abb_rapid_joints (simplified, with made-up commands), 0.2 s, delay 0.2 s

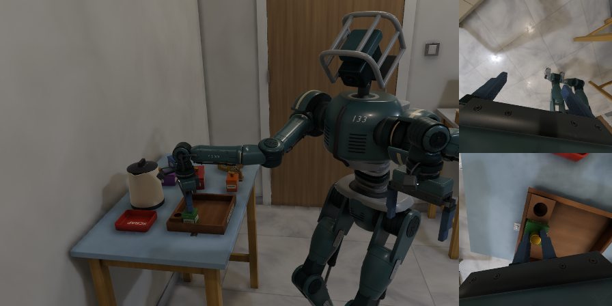R joints 76 -22 72 62 109 96 160, 588 -293 86, 0 3 -100, -30 -95 -3, 20. L joints 113 79 -89 105 -79 111 -152, 378 417 272, 0 0 -100, 0 -100 0, 110. Torso joints 403. Base. Camera 1106 792 745, -51 -78 -36, -82 56 -6
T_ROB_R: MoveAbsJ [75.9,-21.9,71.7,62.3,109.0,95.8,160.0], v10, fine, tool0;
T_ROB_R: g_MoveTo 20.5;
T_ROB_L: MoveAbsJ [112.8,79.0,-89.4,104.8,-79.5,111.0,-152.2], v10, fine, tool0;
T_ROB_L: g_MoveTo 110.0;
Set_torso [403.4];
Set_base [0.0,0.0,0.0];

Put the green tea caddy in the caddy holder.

T_ROB_R: g_MoveTo 36.7;
